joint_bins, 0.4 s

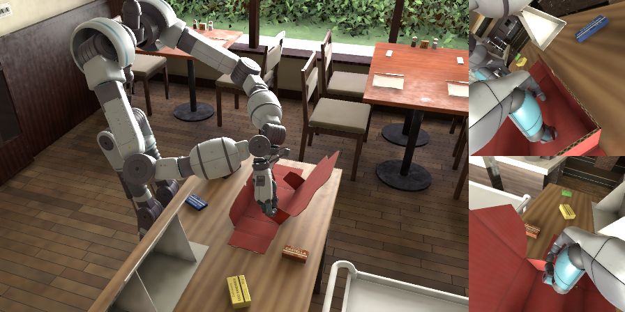R joints 43 27 -31 89 8 -101 117, 761 -311 70, 30 19 -93, 1 -98 -20, 0, tips 23 50 133, 27 70 135, 9 56 79. L joints 72 15 -85 74 83 -44 -50, 687 -174 22, 21 -3 -98, 11 99 -1, 48, tips 18 -11 152, 20 -105 154, 8 -54 91. Torso joints 550. Base. Camera 1056 -1509 1111, -30 78 -54, 94 35 -1

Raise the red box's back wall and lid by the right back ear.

108 134 130 147 122 138 145 1 128 128 128 128 128 128 128 128 128 128 128 128 127 128 128 128 109 128 128 128 128 128 128 128 128 128 128 128 128 128
